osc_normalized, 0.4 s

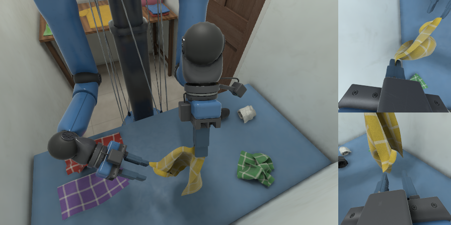R 516 -104 936, 42 78 -47, 88 -47 0, 34. L 570 34 1094, 55 -13 -82, -80 19 -57, 2. Base. Camera 694 -95 1444, -57 22 -79, 33 94 2

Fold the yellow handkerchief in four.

[-0.014, -0.045, 0.009, 0.015, -0.007, 0.064, 0.28, 0.008, 0.005, 0.004, -0.011, -0.011, -0.320, 1.00, 0.000, 0.000, 0.000]
